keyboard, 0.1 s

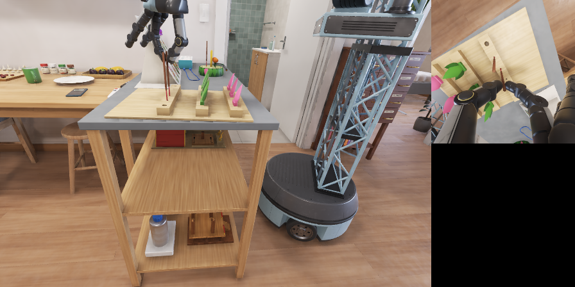R -143 65 659, -8 100 5, -88 -9 46, 3, tips 0 -13 176, 30 125 157, 0 13 178, -30 125 157. Base. Camera 1072, 2 48 87, 100 -5 0

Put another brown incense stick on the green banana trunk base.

> d1 r3 x3 thumb 0 4 -3 index 0 -3 3 middle 0 -7 -3 ring 0 -3 3
